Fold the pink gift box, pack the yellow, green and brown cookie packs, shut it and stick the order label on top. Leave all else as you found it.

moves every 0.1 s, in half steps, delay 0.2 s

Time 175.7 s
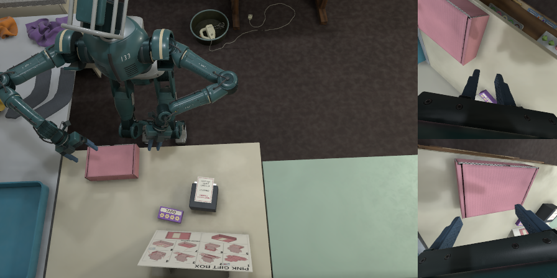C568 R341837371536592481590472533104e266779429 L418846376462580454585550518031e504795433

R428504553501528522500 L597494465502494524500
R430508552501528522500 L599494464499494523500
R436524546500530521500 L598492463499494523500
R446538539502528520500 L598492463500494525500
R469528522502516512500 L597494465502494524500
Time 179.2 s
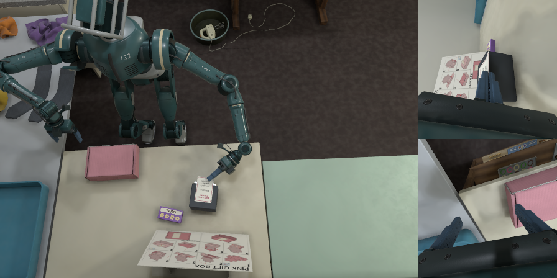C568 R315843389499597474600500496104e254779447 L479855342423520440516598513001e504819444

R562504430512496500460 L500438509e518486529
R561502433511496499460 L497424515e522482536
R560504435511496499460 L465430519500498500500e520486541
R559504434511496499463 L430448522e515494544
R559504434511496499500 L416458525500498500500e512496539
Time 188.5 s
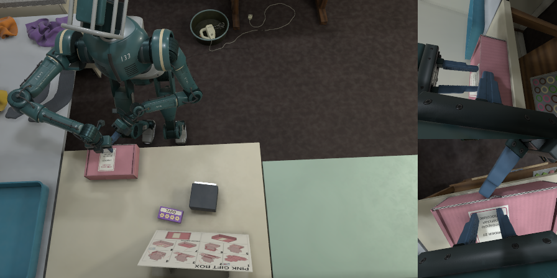C568 R357859381500600498600501506036e290782410 L357861390436526428517596520000e459865461

R470446496 L498492517
R444452501e455472531 L499496507
R432456501
R433456502 L500494500500500500540
R433454502 L496460497500500500540
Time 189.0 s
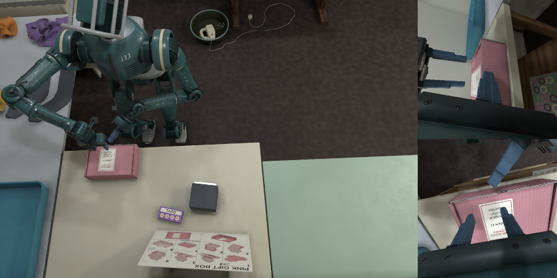C568 R352851381500600500600500505051e283778414 L357859393436526428517596520000e458865463

R432456501 L495424491500500500540e485492456
R432456501 L504412478500500500540e486486437
R436460503 L511412467500500500540e490482431
R462476500 L515414469500500500534e490480431
R488492500 L516418475e489480438
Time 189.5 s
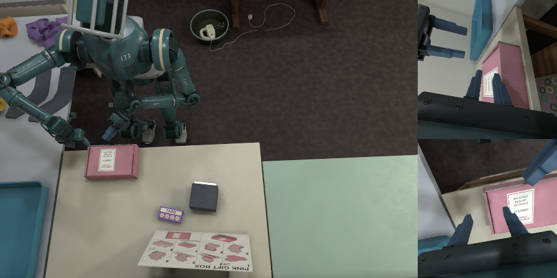C568 R331837382501600500600499505060e270774426 L357846390436526428517596520027e456864455

L511450487
hold
hold
hold
hold
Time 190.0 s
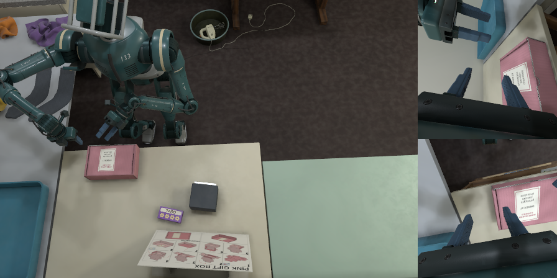C568 R327834382501600500600499505060e267773429 L360829386436526428517596520061e453860442

hold
hold
hold
hold
hold
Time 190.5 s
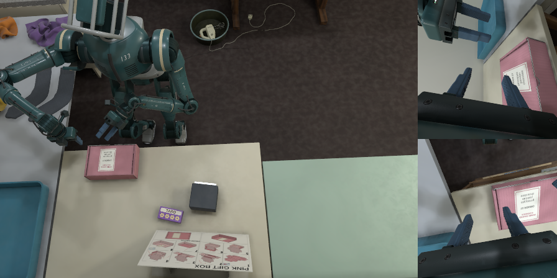C568 R327834382501600500600499505060e267773429 L360830386436526428517597520061e453860442

hold
hold
hold
hold
hold
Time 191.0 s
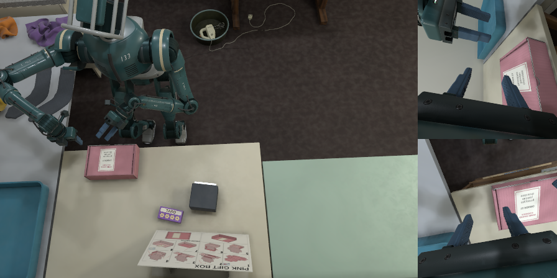C568 R327834382501600500600499505060e267773429 L360830386436526428517597520061e453860442

done
